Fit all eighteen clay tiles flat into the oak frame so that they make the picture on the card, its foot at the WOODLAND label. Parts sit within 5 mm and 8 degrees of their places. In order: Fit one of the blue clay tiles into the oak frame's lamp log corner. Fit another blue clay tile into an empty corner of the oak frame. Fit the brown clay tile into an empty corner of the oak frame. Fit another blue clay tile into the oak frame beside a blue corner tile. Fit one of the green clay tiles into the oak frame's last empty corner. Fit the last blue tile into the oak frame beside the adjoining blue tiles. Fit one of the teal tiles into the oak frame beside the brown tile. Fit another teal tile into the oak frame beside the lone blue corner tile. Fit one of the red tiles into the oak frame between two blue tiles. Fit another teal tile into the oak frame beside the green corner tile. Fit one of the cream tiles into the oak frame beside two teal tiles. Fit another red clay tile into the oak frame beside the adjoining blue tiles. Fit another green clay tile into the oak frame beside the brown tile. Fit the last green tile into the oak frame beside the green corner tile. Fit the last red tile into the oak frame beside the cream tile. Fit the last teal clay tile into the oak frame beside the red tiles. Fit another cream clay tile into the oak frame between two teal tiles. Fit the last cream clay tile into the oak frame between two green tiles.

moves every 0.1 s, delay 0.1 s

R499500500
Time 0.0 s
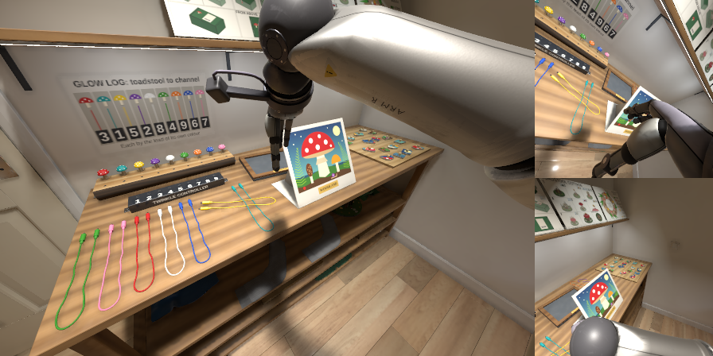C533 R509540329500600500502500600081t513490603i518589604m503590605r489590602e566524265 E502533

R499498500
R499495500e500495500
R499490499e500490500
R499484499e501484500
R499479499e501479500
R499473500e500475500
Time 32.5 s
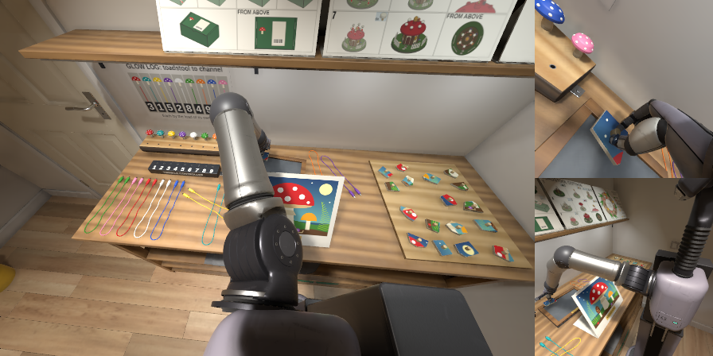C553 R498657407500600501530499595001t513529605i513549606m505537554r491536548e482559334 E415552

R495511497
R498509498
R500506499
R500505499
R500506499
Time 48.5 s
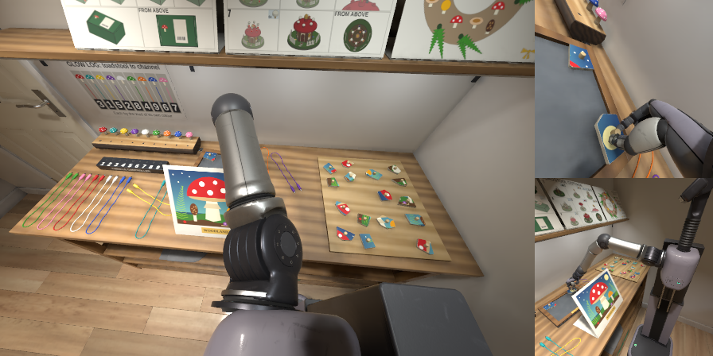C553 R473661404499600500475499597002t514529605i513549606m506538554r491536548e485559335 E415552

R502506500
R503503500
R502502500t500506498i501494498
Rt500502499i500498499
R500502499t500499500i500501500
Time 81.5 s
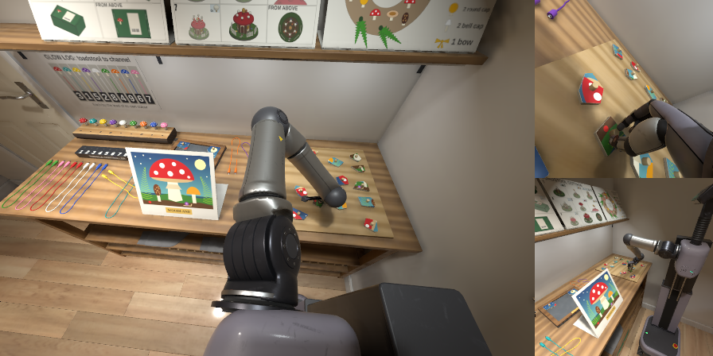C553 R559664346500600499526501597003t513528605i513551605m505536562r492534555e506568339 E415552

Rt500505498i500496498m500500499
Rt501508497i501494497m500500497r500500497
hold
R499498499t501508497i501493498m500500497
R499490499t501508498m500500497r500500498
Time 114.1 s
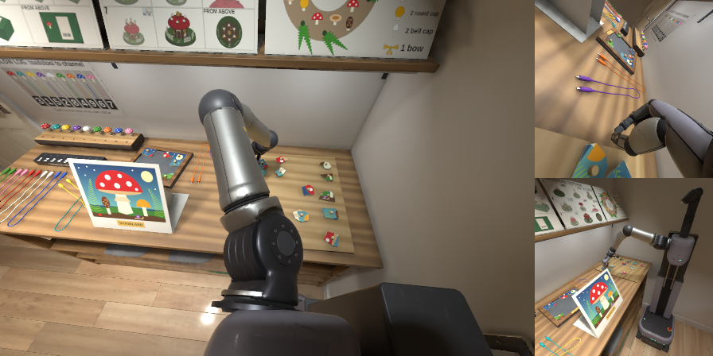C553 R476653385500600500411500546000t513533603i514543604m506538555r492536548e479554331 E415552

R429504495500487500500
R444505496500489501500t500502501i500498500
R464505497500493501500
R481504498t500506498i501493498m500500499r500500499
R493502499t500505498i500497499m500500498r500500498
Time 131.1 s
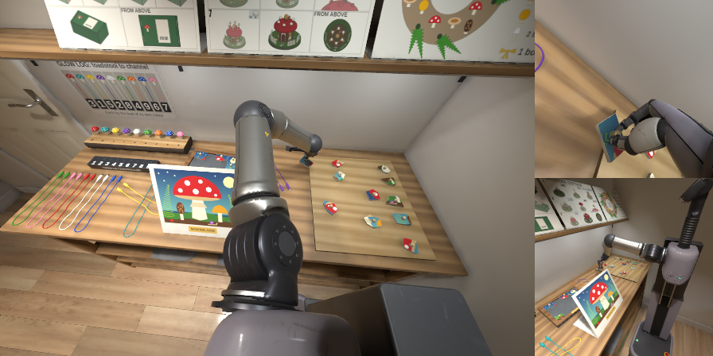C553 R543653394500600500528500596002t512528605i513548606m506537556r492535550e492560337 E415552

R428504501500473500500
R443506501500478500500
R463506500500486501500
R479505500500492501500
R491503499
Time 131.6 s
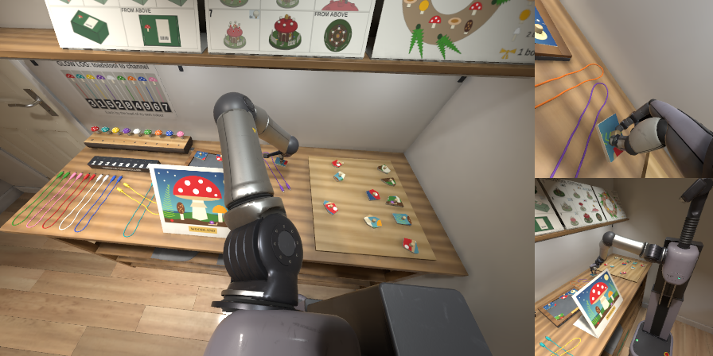C553 R518655395500600500495500600002t512528605i513548606m506537556r492535550e486558335 E415552

hold
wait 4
R500499499
R501499499
hold
hold
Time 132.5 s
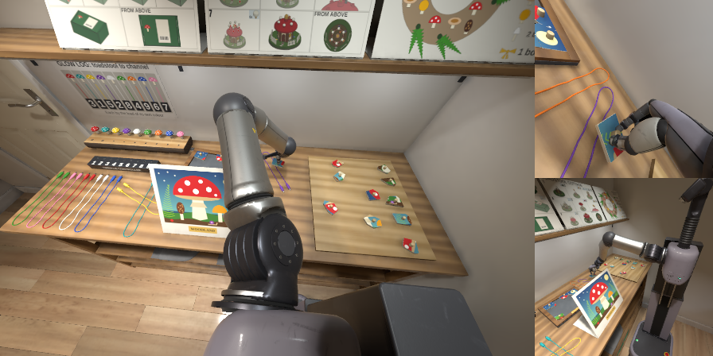C553 R517656395500600500493500600002t512528605i513548606m506537556r492535550e487558335 E415552

hold
hold
B505500500
B514500500
B525500500
B534500500
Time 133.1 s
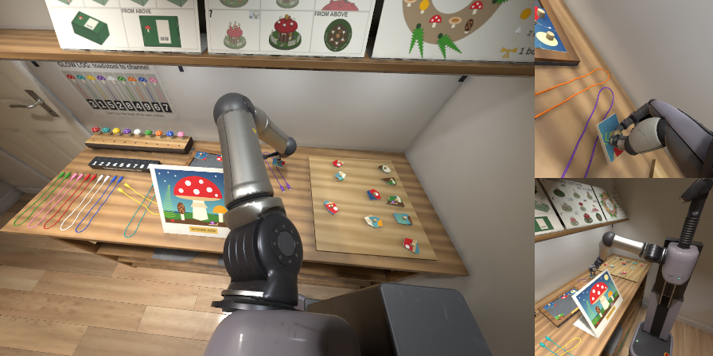C553 R516656395499600500493500600002t512528605i513548606m506537556r492535550e483558335 E415552

B543500501
B552500501
B559500500
B565500500
B569500501
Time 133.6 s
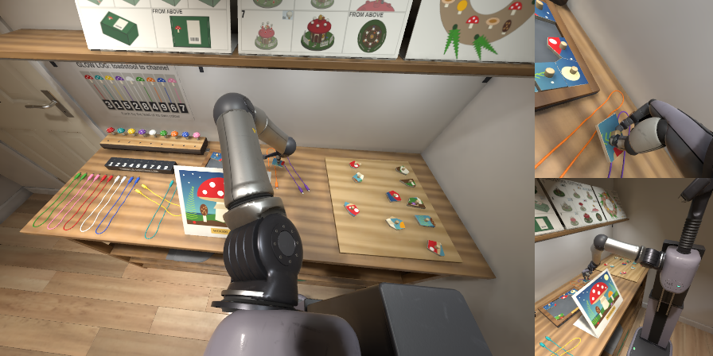C553 R517656395500600500493500600002t512528605i513548606m506537556r492535550e482558335 E415552

B572500501
B573500500
B573500500
B571500501
B567500501
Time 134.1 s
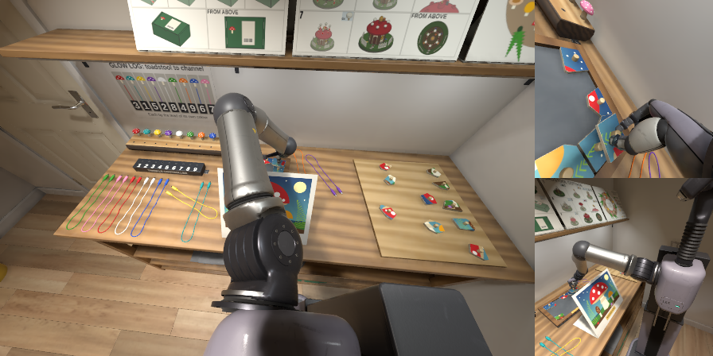C553 R517656395500600500493500600002t512528605i513548606m506537556r492535550e483558335 E415552

B562500500
B556500500
R501499499 B549500500
B541500501
B531500500
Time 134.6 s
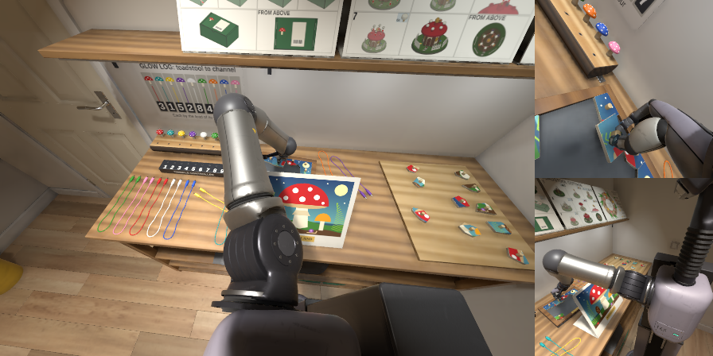C553 R518656395500600500493500600002t512528605i513548606m506537556r492535550e485558335 E415552

B521500500
B511500500
hold
hold
hold
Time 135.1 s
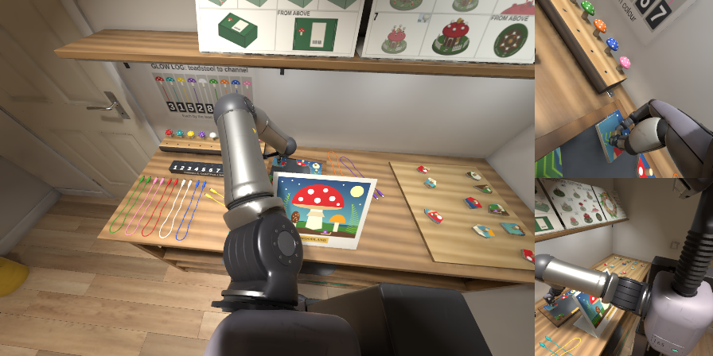C553 R517656395500600500493500600002t512528605i513548606m506537556r492535550e487558335 E415552

hold
hold
R498504501498499499500
R498508503497499499500
R499511503497499499500
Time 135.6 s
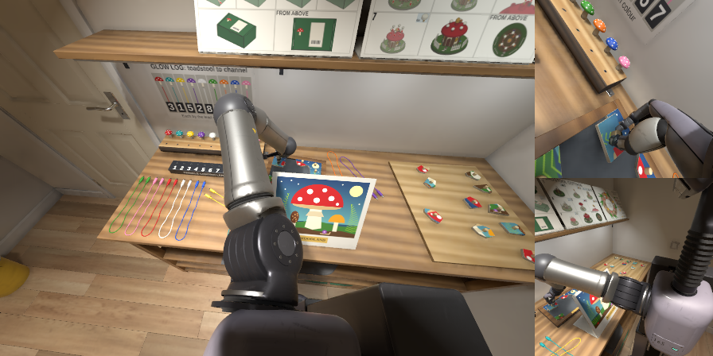C553 R517657395500600499493501600002t512528605i513548606m506537556r492535550e487559336 E415552

R499512501
R500511499
R499511499
R499508500
R499506502
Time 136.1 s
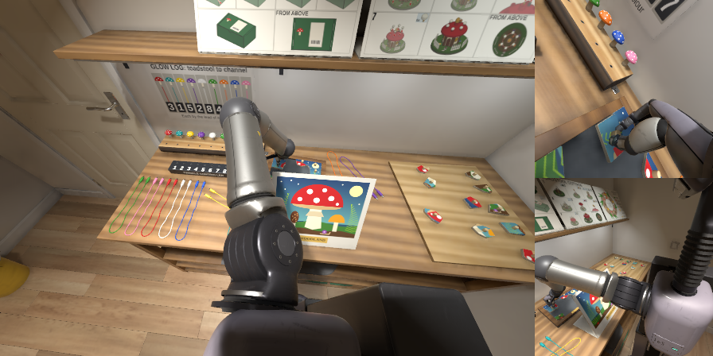C553 R517662396501600497492503600002t512528605i513548606m506537556r492535550e490562337 E415552

R498503502
R499502502t501506498i501494498m500500501
R499502500t500502500i500498500m500500501
Rt500499500i500501500m500500499
R499501500t500498500i500502500m500500499
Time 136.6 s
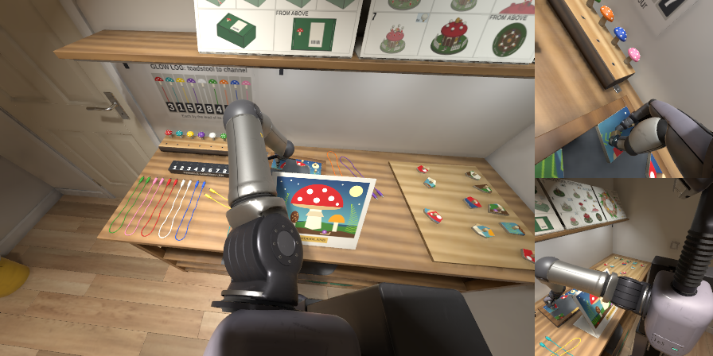C553 R516664397501600497492503600003t512527606i513549607m506536557r492535550e491563337 E415552

Rt500497499i499504499
Rt500496500i499505500
Rt500496499i499508499m500500502r500499502
Rt500499500i499507500m500499503r500499504
Ri499506500m500499503
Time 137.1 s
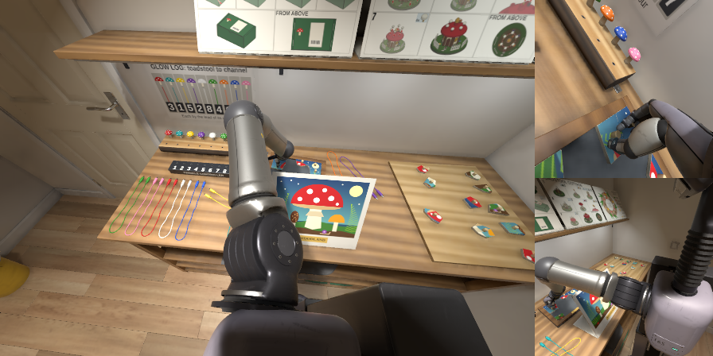C553 R516664397501600497492503600010t512523605i513554605m506536557r492534551e491563337 E415552

R500495499m500499503r500500503
R500487499i500503500
R503479498500498500500i501500500
R508474498500496500500t500501499i500497500m499501501
R519475496501491500500i500497500
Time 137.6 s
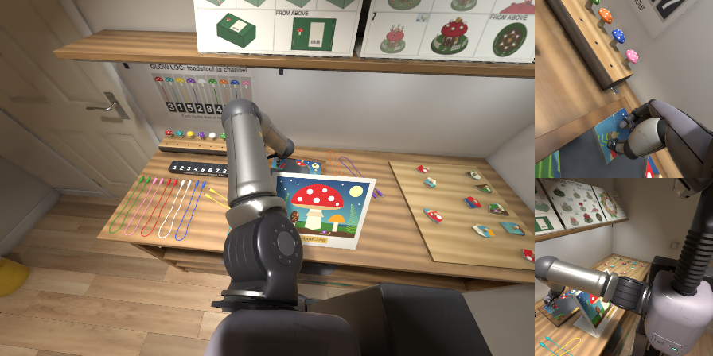C553 R517660397501600497491503600011t512523605i513558605m506535561r492534555e489560336 E415552

R533480496502486500500
R542486495502483501500m500501501
R543493495502483501500
R534496495502486501500
R521499496501491501500
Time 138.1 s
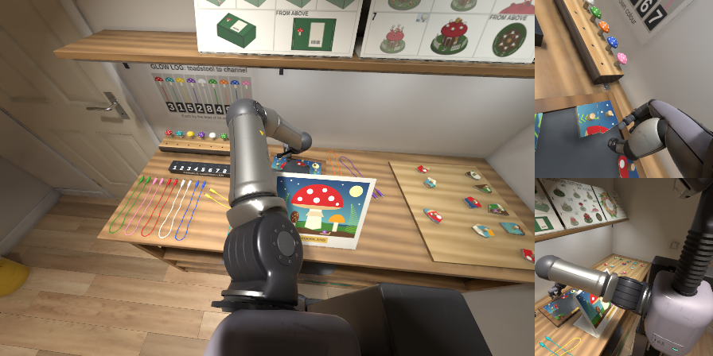C553 R531654396500600499472501596009t512524604i513555605m505537562r492534555e495564338 E415552

R510499497501495500500
hold
hold
hold
hold
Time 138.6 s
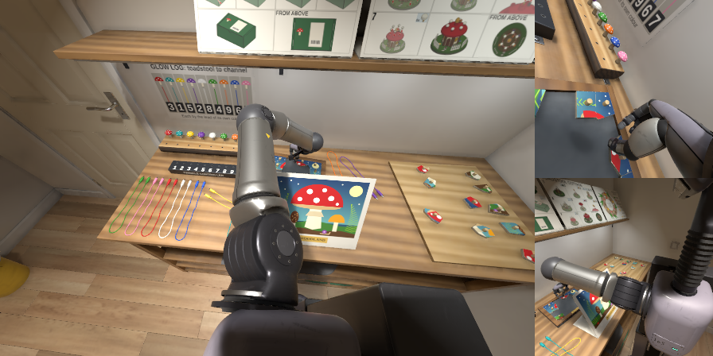C553 R535654395500600500466500594009t512524604i513555605m505537562r492534555e497566339 E415552

B497500500
B491500500
B483500500
R502499499 B476501500
B469501500
B462501500
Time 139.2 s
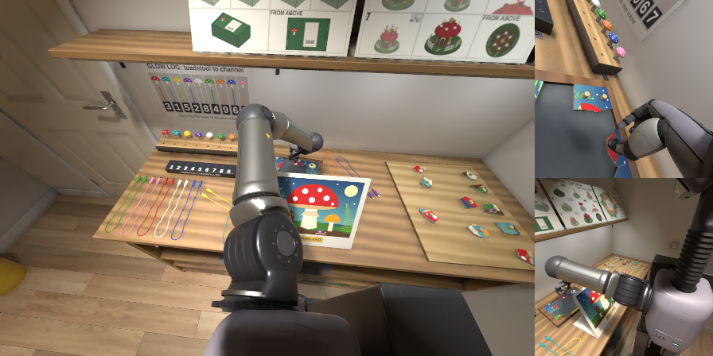C553 R535654395500600500466500594009t512524604i513555605m505537562r492534555e500566338 E415552

B456501501
B451502501
B446502500
B440502500
B436501500
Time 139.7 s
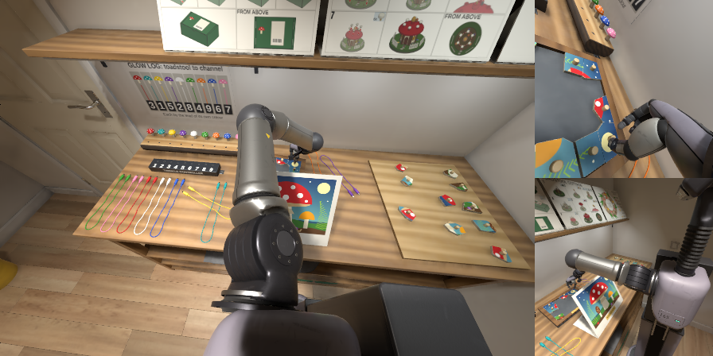C553 R535653395500600500466500594009t512524604i513555605m505537562r492534555e501566338 E415552

B432502501
B429502500
B426502500
B424502500
B423502501
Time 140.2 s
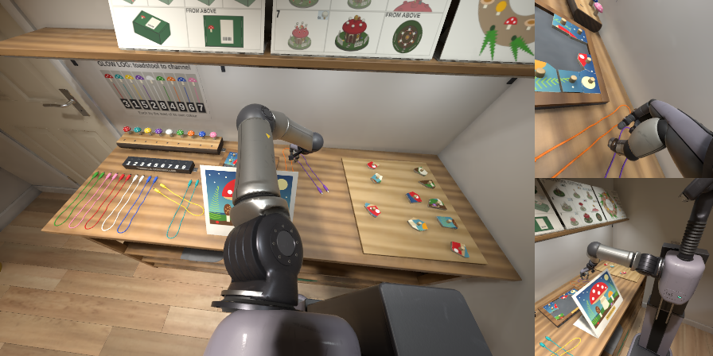C553 R535653395500600500466500594009t512524604i513555605m505537562r492534555e501566338 E415552

B422502501
B422502500
B423502500
B425502500
B427502501
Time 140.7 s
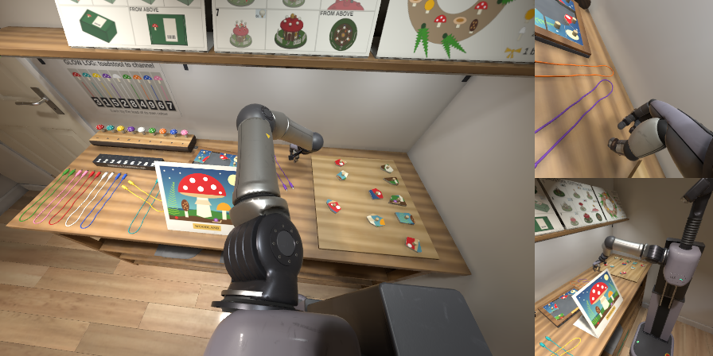C553 R535653395500600500466500594009t512524604i513555605m505537562r492534555e501566338 E415552

B429503501
B432502500
B436502500
B441501500
B446502501
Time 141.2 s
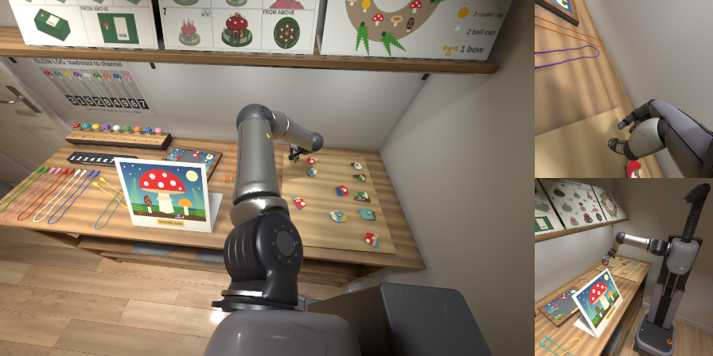C553 R535654395500600500466500594009t512524604i513555605m505537562r492534555e500566338 E415552

B451501500
B456501500
B463501500
B470501500
B477501500
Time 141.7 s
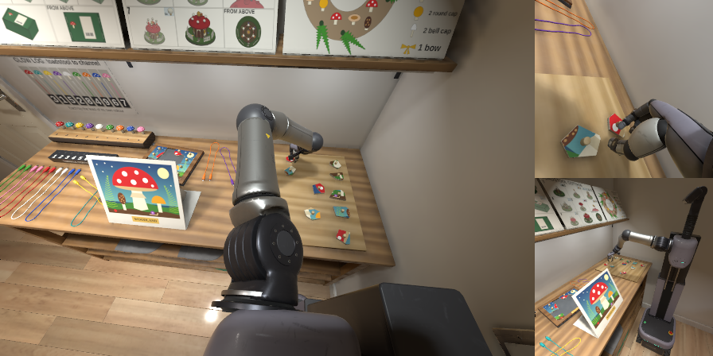C553 R534654395500600500466500594009t512524604i513555605m505537562r492534555e498566338 E415552

B483500500
B491500500
hold
hold
hold
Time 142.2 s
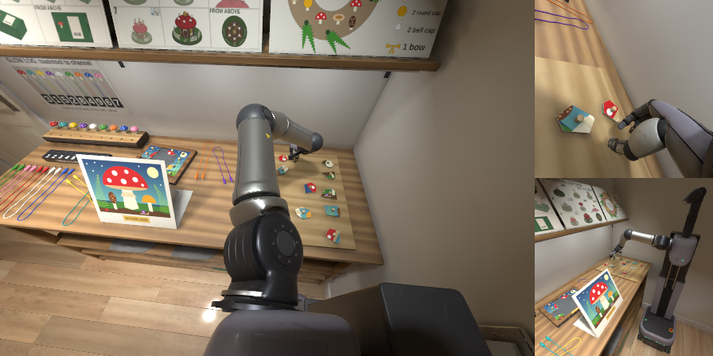C553 R534654395500600500466500594009t512524604i513555605m505537562r492534555e497566338 E415552

hold
hold
R500500499
R499501498
R502502493500499500500
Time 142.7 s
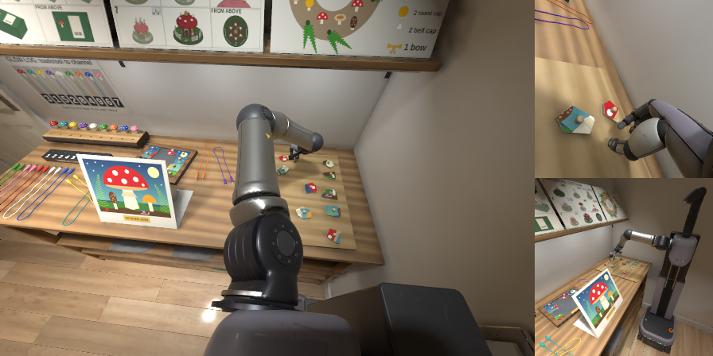C553 R535654395500600500466500594009t512524604i513555605m505537562r492534555e497566339 E415552

R507502485500498500500
R517502469500496500500
R525503454500493500500
R533504441500491500500
R536505435500490500500
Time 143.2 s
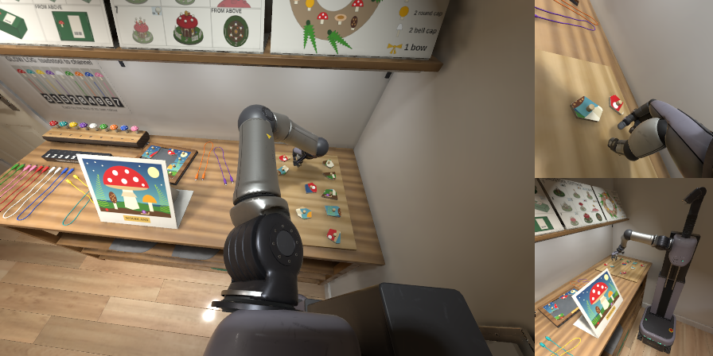C553 R541655385500600500461500592009t512524604i513555605m505537562r492534555e500568339 E415552

R533508440500491500500
R527510450500493500500
R517511467500495500500
R509510481
R503507492
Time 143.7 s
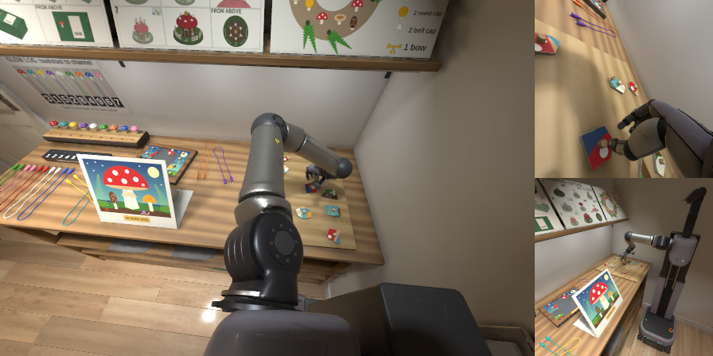C553 R552659364500600501451500587009t512524604i513555605m505537562r492534555e507573339 E415552

hold
hold
hold
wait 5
R498504500
R498508500t500503500i500496500
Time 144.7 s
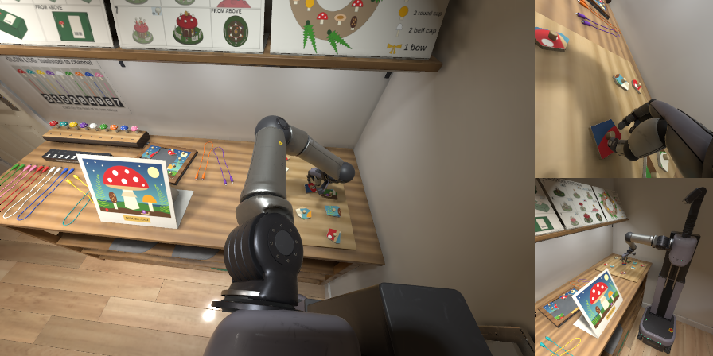C553 R553661363500600500451500587009t512524604i513555605m505537562r492534555e508574339 E415552

R499511500i500495500
R499510500t500503500i500495500
Rt500503500i500495500
R499502499t500503500i500495500
Rt500499500i501494500
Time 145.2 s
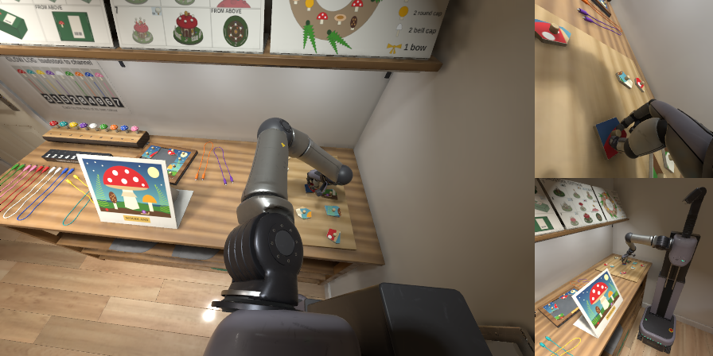C553 R553664364500600500451500587003t512527604i513549606m505537562r492534555e509575339 E415552

Rt501503499i501496498
Rt501507498i501493497m500500497r500500498
R500499499
R499491499t501508498i501493498r500500497
R499482499m500500497
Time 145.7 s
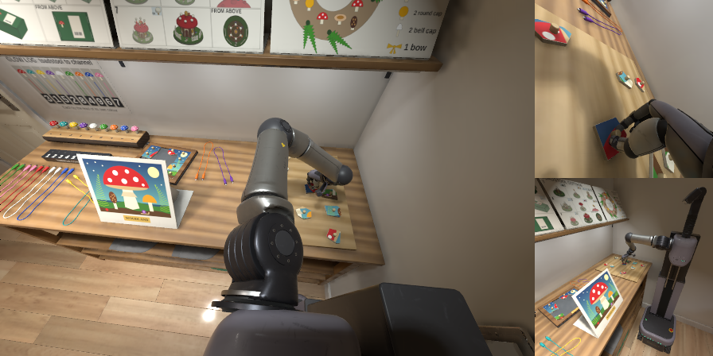C553 R553664363500600500451500587002t513528604i513548605m505537560r492534553e509575339 E415552

R497474502500503500500r500500498
R494472505500508500500m500500497r500500498
R488476512500516500500
R483482518500524500500m500500498r500501498
R478490524500532500500e471474496
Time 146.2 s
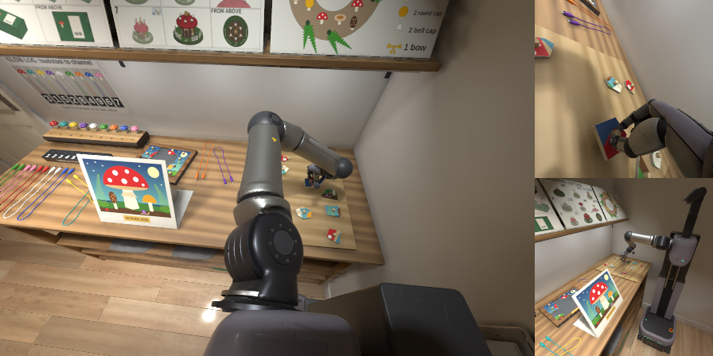C553 R550654367500600500464500593002t513528604i513548606m505537556r492534550e501569339 E415552

R474495527500537500500
R472497529500540500500
R472498530500542500500m500500499r500501499
R472498531500542500500
R472499531500542500500
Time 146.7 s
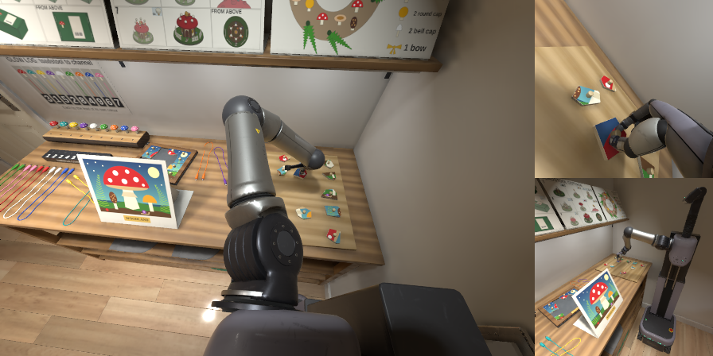C553 R540654379500600500520500598002t513528604i513548606m505537555r492536548e488558336 E415552

R472498531500541500500
R472499531500542499500
R472499531500542499500
R473499530500542499500
R473500529500541500500
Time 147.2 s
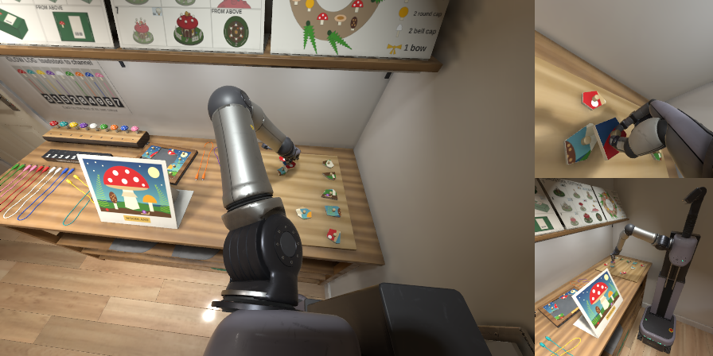C553 R528654393500600500572500570002t513528604i513548606m505537555r492536548e486554334 E415552

R474502528500539500500
R478504523500534500500
R483505518500527499500
R490505511500517500500
R495504506500509500500
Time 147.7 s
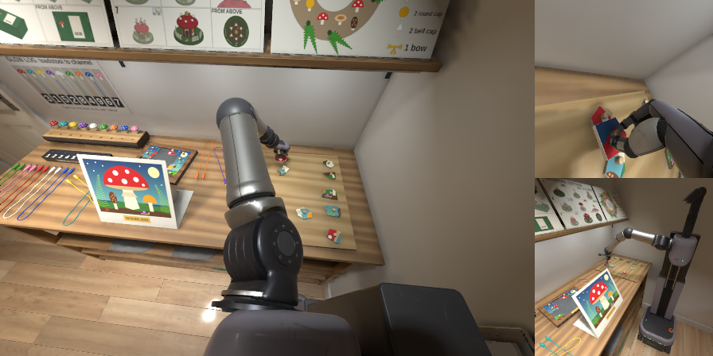C553 R519656402500600500595500531002t513528604i513548606m505537555r492536548e488563336 E415552

R498503501
R499501499
hold
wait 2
B504500500
B510500500
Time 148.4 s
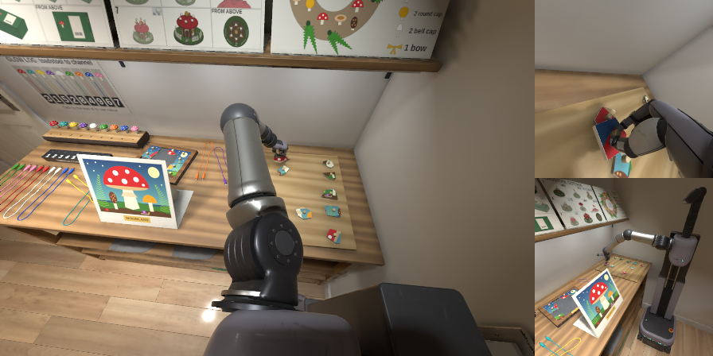C553 R519657403500600500596500528002t513528604i513548606m505537555r492536548e488565337 E415552

B518499500
B525499500
B533499499
B540499499
B547499499
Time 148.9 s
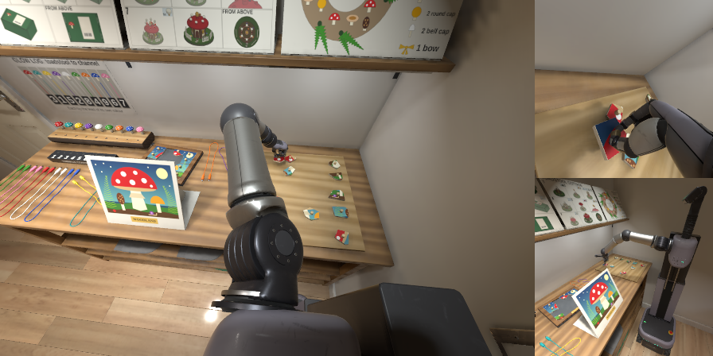C553 R518657403500600500596500528002t513528604i513548606m505537555r492536548e486565337 E415552

B552498500
B557498499
B562498499
B567498499
B571498499
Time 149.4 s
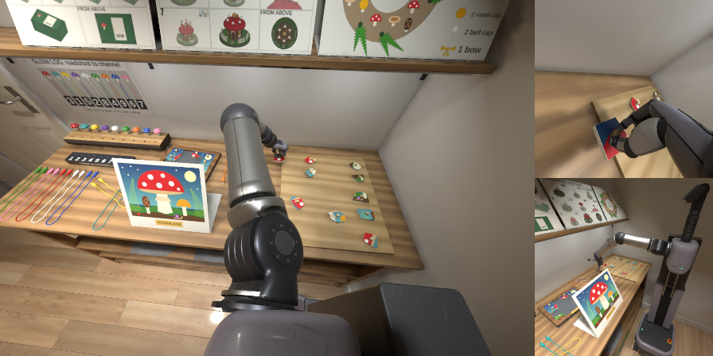C553 R519657403500600500596500528002t513528604i513548606m505537555r492536548e484565337 E415552

B573498499
B575498499
B577498499
B578498499
B577498499
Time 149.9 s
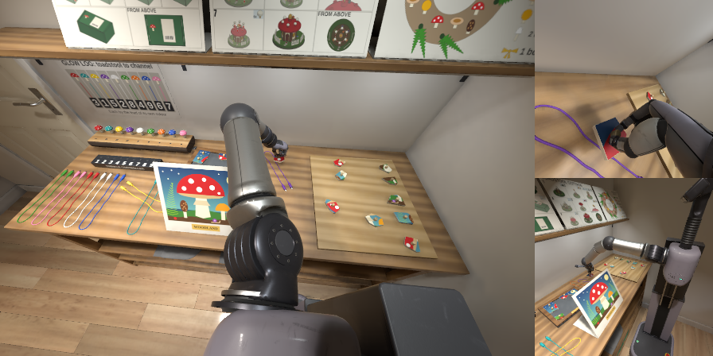C553 R519657403500600500596500528002t513528604i513548606m505537555r492536548e484565337 E415552

B575497500
R501499499500501500500 B574497499
R501499499 B572498499
B568498499
B564498500
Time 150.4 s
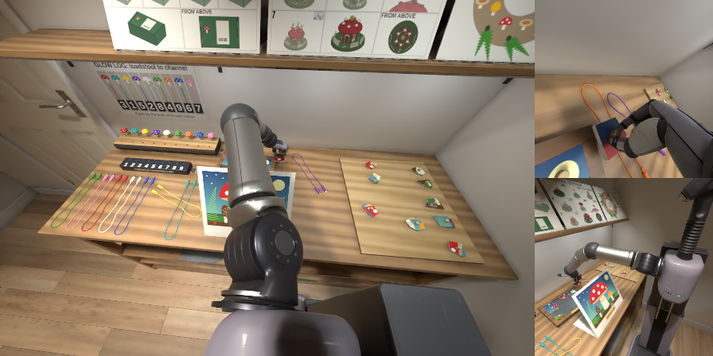C553 R519657403500600500596500527002t513528604i513548606m505537555r492536548e486565337 E415552

B559498499
B554499499
B548499499
B542499500
B535499500
